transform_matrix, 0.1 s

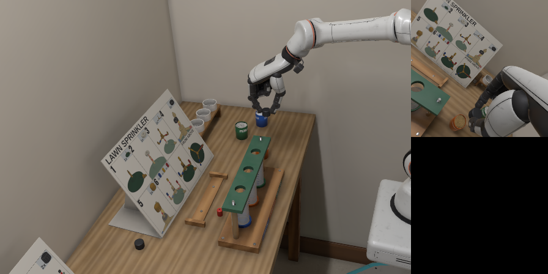R 569 -112 216, 0 -2 -100, 99 10 0, 10, tips 21 44 176, 22 87 178, 9 64 89, -14 61 80, -31 59 72. Base. Camera 147 1163 1046, 38 -73 -57, -91 -40 -9
matrix: -0.102 0.995 0.001 0.569 0.995 0.102 -0.015 -0.112 -0.015 -0.001 -1.000 0.216; gripper: 0.010; thumb: 0.021 0.044 0.176; index: 0.022 0.087 0.178; middle: 0.009 0.064 0.089; ring: -0.014 0.061 0.080; little: -0.031 0.059 0.072
base: 0.000 0.000 0.000

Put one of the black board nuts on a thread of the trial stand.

matrix: -0.105 0.994 -0.002 0.566 0.994 0.105 -0.008 -0.059 -0.008 -0.003 -1.000 0.218; gripper: 0.000; thumb: 0.022 0.056 0.173; index: 0.023 0.074 0.174; ring: -0.015 0.061 0.079; little: -0.030 0.058 0.073
